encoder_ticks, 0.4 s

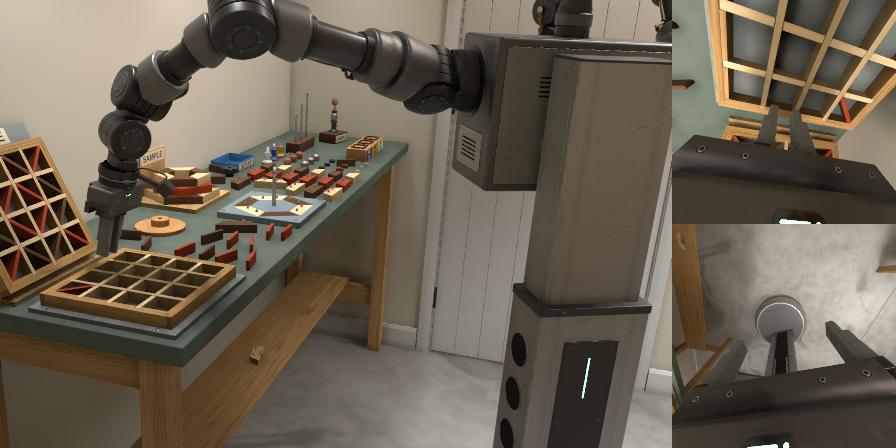R joints 134 21 -99 129 -67 36 -158, 367 -120 303, 0 0 -100, 0 -100 0, 110. L joints 48 118 -98 82 -40 15 130, 53 840 67, 1 19 -98, -91 41 7, 18. Torso joints 773. Base. Camera -1171 665 505, 93 -18 -30, -18 -98 5
3574,2284,920,3518,1280,2456,255,110,2592,3395,937,2984,1592,2216,3523,18,773,0,0,2048

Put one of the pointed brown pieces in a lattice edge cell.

3573,2285,920,3518,1280,2456,254,110,2439,3338,1111,2999,1568,2267,3188,18,773,0,0,2048
